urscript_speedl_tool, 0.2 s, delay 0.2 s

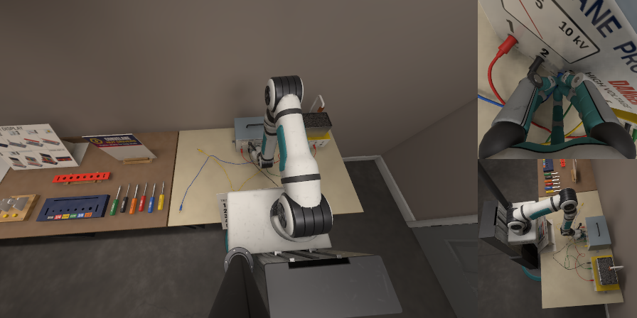R 121 938 539, -9 73 68, 97 21 -10, 6, tips 0 -11 145, 11 -3 146, 5 7 145, -7 12 147, -11 -5 147. Base. Camera 1792, 0 89 45, 100 0 0

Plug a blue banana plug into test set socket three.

speedl(in_tool([0.000, 0.000, 0.000, 0.00, 0.00, 0.00]), a=5)
rq_move(224)
set_thumb([0.000, -0.044, 0.006])
set_index([0.046, -0.016, 0.013])
set_middle([0.029, 0.043, 0.008])
set_ring([-0.027, 0.038, 0.010])
set_little([-0.051, -0.014, 0.011])
set_base([-0.002, 0.000, 0.00])
